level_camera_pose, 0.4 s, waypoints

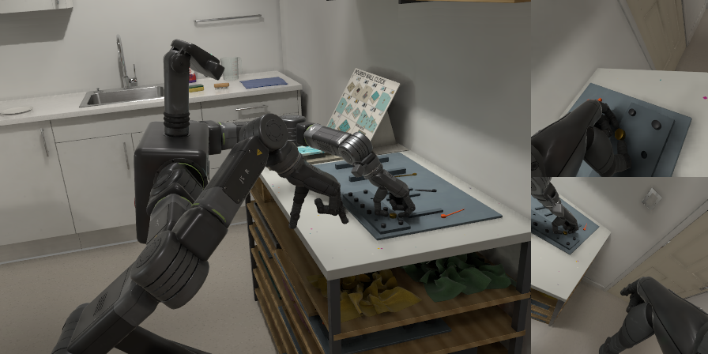R 79 460 938, 0 100 1, 100 0 9, 65, tips 15 -9 124, 15 99 126, 7 44 74, -10 40 66, -21 39 60. L 309 633 1273, 0 100 0, -96 0 29, 14, tips 18 -26 106, 17 -67 107, 6 -43 74, -10 -40 66, -21 -39 60. Base. Camera 645, -3 36 93, 100 7 0
R520615485500600501600500509065t500500500i500500500m500500500r500500500l500500500 L577658568500600500404500529014t500500500i500500500m500500500r500500500l500500500 B500500500

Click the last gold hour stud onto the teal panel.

Ri500504499m500500499r500500499 L577658568500600500404500529007t500495500i500504500l500500499
